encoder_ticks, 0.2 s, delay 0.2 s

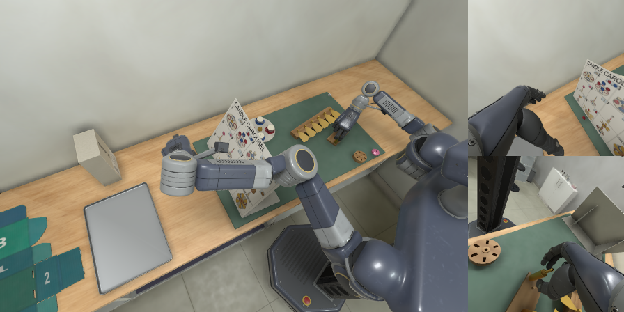R joints 91 67 -79 89 104 -103 -91, 334 -387 88, 0 1 -100, -3 100 1, 28, tips 15 26 124, 23 69 125, 6 68 125, -10 41 65, -21 39 59. L joints -8 111 75 59 -55 -107 -57, 601 289 388, 2 -23 -97, -93 35 -10, 96, tips 15 12 123, 21 -106 124, 4 -106 125, -13 -107 122, -28 -104 102. Torso joints 537. Base. Camera 297 474 981, 32 -40 -86, -74 -67 4
3084,2809,1153,3059,3234,877,1015,28,15,26,124,23,69,125,6,68,125,-10,41,65,-21,39,59,1952,3314,2900,2724,1424,834,1404,96,15,12,123,21,-106,124,4,-106,125,-13,-107,122,-28,-104,102,537,0,0,2048

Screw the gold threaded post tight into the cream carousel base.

3085,2807,1152,3059,3232,879,1014,26,15,28,124,24,66,125,6,66,125,-10,41,66,-21,39,60,1952,3314,2900,2724,1424,834,1404,96,15,12,123,21,-106,124,4,-106,125,-13,-107,122,-28,-104,102,537,0,0,2048
